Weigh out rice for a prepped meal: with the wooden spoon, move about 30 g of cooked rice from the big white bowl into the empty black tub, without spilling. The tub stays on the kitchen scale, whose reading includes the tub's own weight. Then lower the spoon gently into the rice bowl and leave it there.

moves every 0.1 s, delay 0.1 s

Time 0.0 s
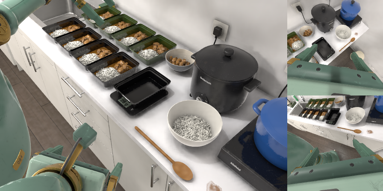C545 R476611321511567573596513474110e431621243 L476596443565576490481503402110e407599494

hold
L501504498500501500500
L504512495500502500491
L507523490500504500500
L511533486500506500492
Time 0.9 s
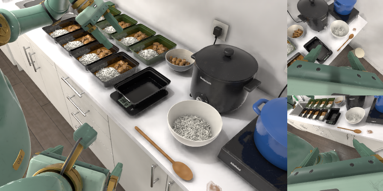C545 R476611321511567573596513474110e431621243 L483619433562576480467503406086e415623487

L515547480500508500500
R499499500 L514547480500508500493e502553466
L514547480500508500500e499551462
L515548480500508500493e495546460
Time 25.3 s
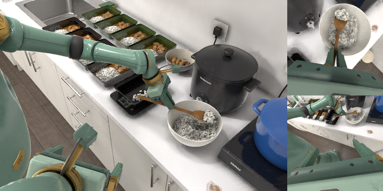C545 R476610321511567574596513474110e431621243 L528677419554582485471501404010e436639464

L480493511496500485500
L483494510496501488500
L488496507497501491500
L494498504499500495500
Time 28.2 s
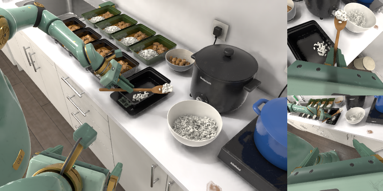C545 R476610321511567574596513474110e431621243 L490676443572569490487500401011e397618493

L481502510500498500500e487484505
L481501510500497500500e483492502
L482501510500497500500e479499500
L481501510500497500500e475503498
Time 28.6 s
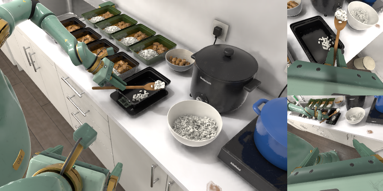C545 R476610321511567574596513474110e431621243 L484677446572569492490499401011e393614494

L481502512500497500500
L481501512500497500500e469508494
L481501512501497501500e468511492
L481501513502498503500e471508492
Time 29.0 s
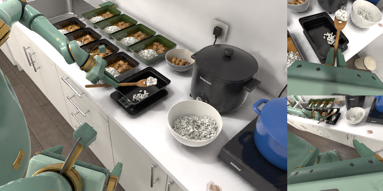C545 R476610321511567574596513474110e431621243 L475677452572569495494499400011e378616492

L481500514504498505500e478504493
L482500515506498508500e485500496
L483499515508499510500e493496499
L486498514511501511500e501496501
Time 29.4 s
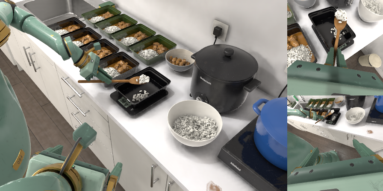C545 R476610321511567574596513474110e431621243 L467677459565576503496507400010e371617491

L489498513513501512500e507500502
L493498510515502510500e513504502
L496498508517503509500e516506503
L498498506518504507500e519509501
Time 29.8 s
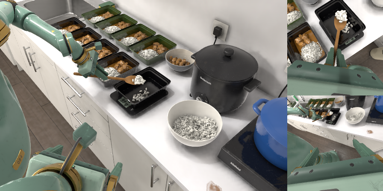C545 R476611321511567573596513474110e431621243 L464677463554582518491527404010e375618491

L499498504519505506500e522504503
L499498502519505506500e529494507
L500498502518504506500
L500498501518504505500
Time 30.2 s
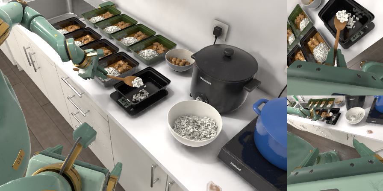C545 R476610321511567573596513474110e431621243 L464676464549579536481550416010e387616493

L500498502518505505500e532496502
L500497503518505505500
L499499501517504506500
L499499499516504505500
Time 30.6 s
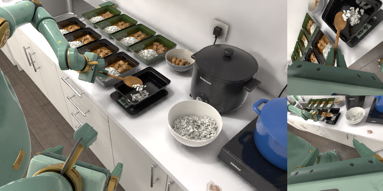C545 R476610322511567573596513474110e431621243 L464676465547571553472568433010e395621492

L500500498514504504500
L500500498510503503500
L500499499507501502500
L500499499504501501500
